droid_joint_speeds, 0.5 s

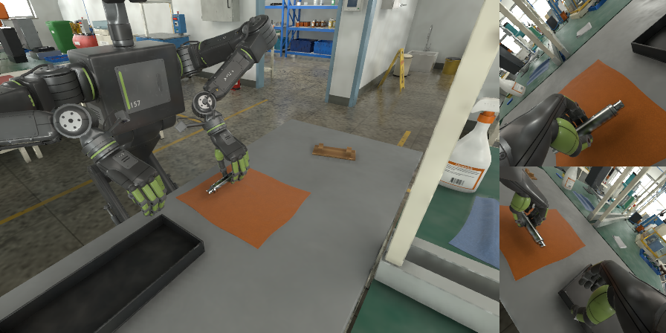R joints 89 73 -90 131 -114 60 -139, 414 -223 890, 0 0 -100, 92 40 0, 39, tips 15 20 124, 21 74 125, 4 75 125, -12 75 122, -28 77 109. L joints 111 16 -124 119 57 -67 116, 433 27 838, -1 0 -100, -100 -2 1, 20, tips 15 -28 124, 21 -63 125, 4 -63 125, -12 -63 122, -27 -60 109. Torso joints 334. Base. Camera 912 -425 1286, -56 63 -53, 76 66 -1

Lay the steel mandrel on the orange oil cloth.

[0.00, 0.00, 0.00, 0.00, 0.00, 0.00, 0.00, 0.59, 0.000, 0.000, 0.000, 0.000, 0.000, 0.000, 0.000, 0.000, 0.000, 0.000, 0.000, 0.000, 0.000, 0.000, 0.000, -0.04, -0.01, -0.02, -0.01, -0.05, 0.00, 0.03, 0.95, 0.000, 0.000, 0.000, 0.000, 0.000, 0.000, 0.000, 0.000, 0.000, 0.000, 0.000, 0.000, 0.000, 0.000, 0.000, 0.000, 0.000, 0.000, 0.000]
